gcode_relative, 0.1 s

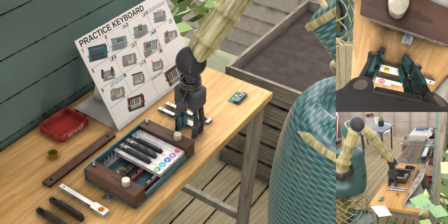R 511 -38 25, -1 0 -100, 100 0 -1, 47. Camera -189 1017 1049, 47 -64 -61, -80 -60 0

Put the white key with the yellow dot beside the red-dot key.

G91 G1 X0.0 Y0.0 Z0.0 A-0.2 B-0.2 C0.1 S61.6
